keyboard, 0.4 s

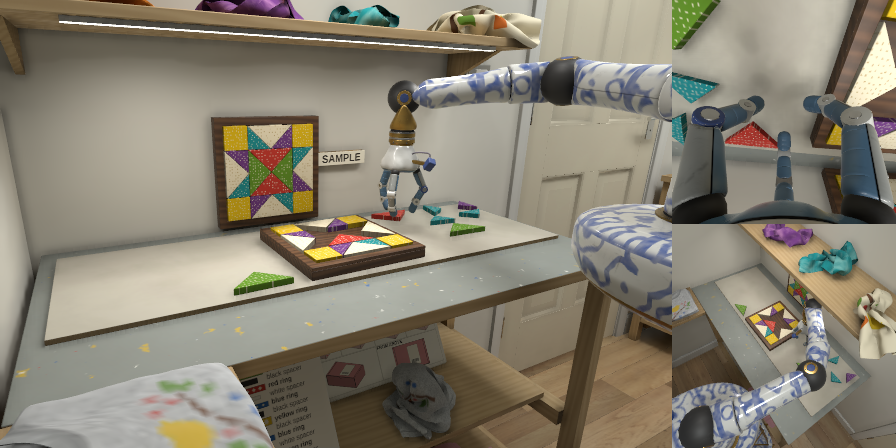R 151 274 1043, 0 100 0, -99 0 -11, 52, tips 0 -34 147, 29 17 146, -29 17 147. Base. Camera 339, 0 29 96, 100 -2 0

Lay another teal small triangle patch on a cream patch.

> d62 w81 q34 x1
